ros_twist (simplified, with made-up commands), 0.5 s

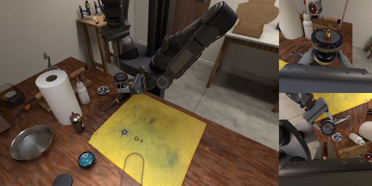R 395 75 248, 0 0 -100, 97 -25 0, 11. L 413 99 73, 30 -89 -34, -95 -32 0, 69. Base. Camera 863 514 594, -60 -41 -69, -56 83 0

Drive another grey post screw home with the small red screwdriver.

right_twist: {linear: {x: -0.006, y: -0.004, z: 0.001}, angular: {x: 0.01, y: -0.01, z: 2.24}}
right_gripper: {position: 0.000}
left_twist: {linear: {x: 0.000, y: 0.000, z: 0.000}, angular: {x: 0.00, y: 0.00, z: 0.00}}
left_gripper: {position: 0.059}
cmd_vel: {linear: {x: 0.000, y: 0.000}, angular: {z: 0.000}}
